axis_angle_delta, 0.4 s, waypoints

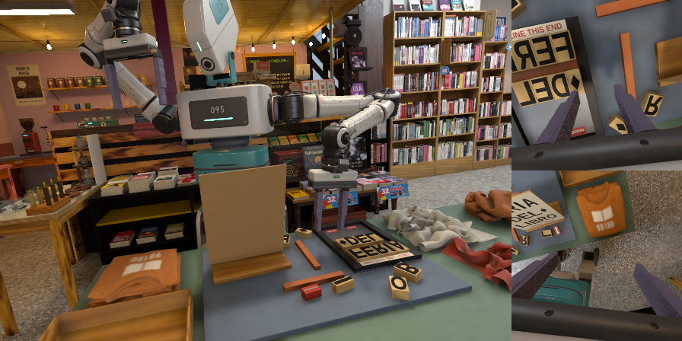R 338 -156 483, 0 0 -100, 0 -100 0, 128. L 264 345 90, 4 -9 -100, 34 -94 9, 59. Base. Camera 1018 297 423, -96 -20 -20, -19 98 -8

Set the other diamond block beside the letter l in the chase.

right position: -0.1 0.0 0.0
left position: 1.3 -4.8 -0.3; rotation: 0.13 -0.02 -0.99 31.0
base: 0.0 0.0 0.0
